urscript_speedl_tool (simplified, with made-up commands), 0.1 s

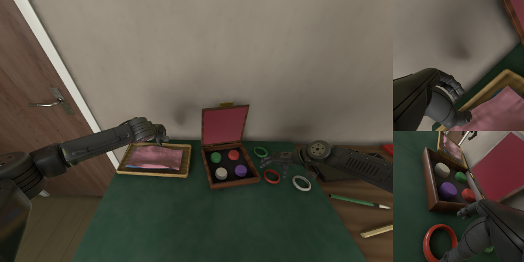R 330 558 379, -2 100 2, -82 -3 57, 79, tips 12 -6 105, 20 86 105, 5 85 105, -8 33 55, -18 33 50. L -159 481 487, 1 99 14, -9 14 -99, 30, tips 13 -18 105, 20 -61 105, 5 -61 105, -8 -33 56, -18 -32 50. Base. Head 0 41. Camera 604, 0 66 75, 100 0 0

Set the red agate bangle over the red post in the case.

right: speedl(in_tool([0.000, 0.000, 0.000, 0.00, 0.00, 0.00]), a=5)
right: rq_move(7)
right: set_thumb([0.000, 0.000, 0.000])
right: set_index([0.000, 0.000, 0.000])
right: set_middle([0.000, 0.000, 0.000])
right: set_ring([0.000, 0.000, 0.000])
right: set_little([0.000, 0.000, 0.000])
left: speedl(in_tool([0.000, 0.000, 0.000, 0.00, 0.00, 0.00]), a=5)
left: rq_move(160)
left: set_thumb([0.000, 0.000, 0.000])
left: set_index([0.000, 0.000, 0.000])
left: set_middle([0.000, 0.000, 0.000])
left: set_ring([0.000, 0.000, 0.000])
left: set_little([0.000, 0.000, 0.000])
set_base([0.000, 0.000, 0.00])
set_head([0.00, 0.00])
